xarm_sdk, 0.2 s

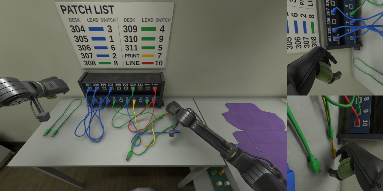R 548 -201 813, 46 -49 -74, 73 68 1, 26, tips 14 20 124, 15 78 125, 7 44 73, -10 40 65, -21 39 60. L 496 407 1011, 44 55 -71, -78 63 0, 16, tips 15 -25 124, 15 -68 125, 6 -44 74, -10 -40 66, -22 -39 59. Base. Head 0 42. Camera 105 1 1351, 75 0 -66, 0 -100 0
right.set_servo_cartesian([548.5, -201.1, 812.5, 179.5, 42.4, 132.5])
right.set_gripper_position(230)
right.move_thumb(13.8, 20.2, 124.2)
right.move_index(14.7, 78.4, 125.5)
right.move_middle(6.6, 43.9, 73.2)
right.move_ring(-9.9, 39.8, 65.0)
right.move_little(-21.2, 39.3, 59.9)
left.set_servo_cartesian([495.7, 406.8, 1011.0, -179.8, 44.7, -128.5])
left.set_gripper_position(139)
left.move_thumb(14.6, -25.2, 124.2)
left.move_index(15.2, -68.1, 125.3)
left.move_middle(6.3, -43.7, 73.8)
left.move_ring(-10.2, -40.4, 66.0)
left.move_little(-21.5, -39.3, 59.3)
base.move(0.0, 0.0, 0.0)
head.move(0.0, 41.6)

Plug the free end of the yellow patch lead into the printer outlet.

right.set_servo_cartesian([543.4, -201.0, 811.6, 180.1, 42.8, 126.4])
right.set_gripper_position(135)
right.move_thumb(15.8, 33.2, 122.2)
right.move_index(15.7, 66.4, 124.5)
right.move_middle(5.6, 43.9, 73.2)
right.move_ring(-10.0, 40.0, 65.2)
right.move_little(-21.2, 39.3, 58.9)
left.set_servo_cartesian([496.0, 407.1, 1010.7, -179.8, 44.7, -128.5])
left.move_thumb(14.5, -25.3, 124.2)
left.move_index(14.5, -68.1, 125.1)
left.move_middle(6.2, -43.9, 73.5)
left.move_ring(-10.2, -40.4, 66.1)
left.move_little(-21.2, -39.3, 59.3)
